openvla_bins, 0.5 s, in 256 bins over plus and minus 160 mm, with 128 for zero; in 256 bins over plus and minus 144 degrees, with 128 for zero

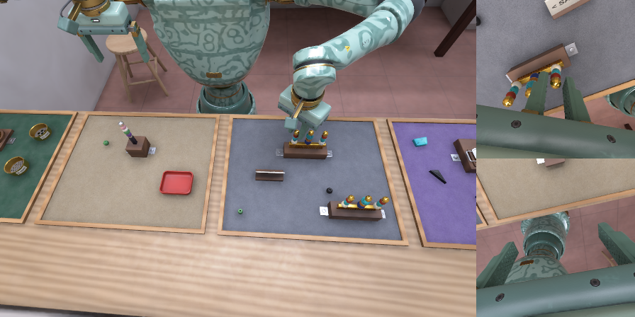R -292 -257 619, 5 49 87, -100 -3 7, 110. L 157 -73 657, 5 48 87, -74 -57 36, 22. Base. Camera 657, -5 -49 -87

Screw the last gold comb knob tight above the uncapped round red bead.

128 128 128 128 128 128 255 128 128 128 125 102 82 50 128 128 128
